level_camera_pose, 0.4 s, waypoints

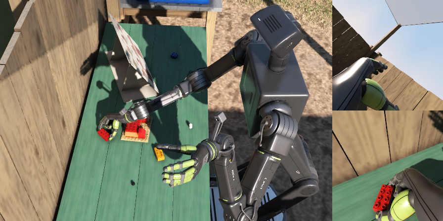R -264 1497 1198, -49 72 -48, -70 0 72, 39, tips 15 9 125, 15 81 125, 6 44 70, -10 40 62, -21 40 56. L 8 890 629, -98 -16 -11, -16 35 92, 96, tips 15 12 123, 21 -106 124, 4 -106 125, -13 -107 122, -28 -104 102. Base. Camera 1512, 1 74 67, 100 -2 0
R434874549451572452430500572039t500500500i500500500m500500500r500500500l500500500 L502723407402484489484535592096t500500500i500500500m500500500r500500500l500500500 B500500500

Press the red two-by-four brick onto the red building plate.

R434874550451572452430500572024t502528496i503473495m500500496r500500497l500500498
